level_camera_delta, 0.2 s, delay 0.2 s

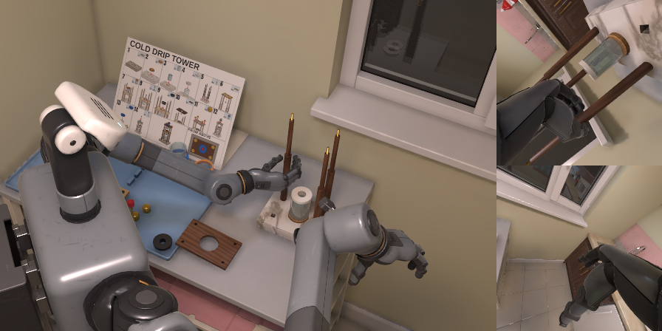R 285 1037 733, 0 100 0, 92 0 40, 96, tips 17 -13 122, 29 106 123, 6 107 125, -18 107 121. L 149 1336 1293, 47 0 88, -88 -8 47, 28, tips 16 -24 124, 25 -69 125, 6 -69 124, -15 -68 121. Base. Camera 2315, 2 72 69, 100 -3 0

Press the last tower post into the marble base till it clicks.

R500500500 L488498478500499499499t500500500i500500500m500500500r500500500 B500500500
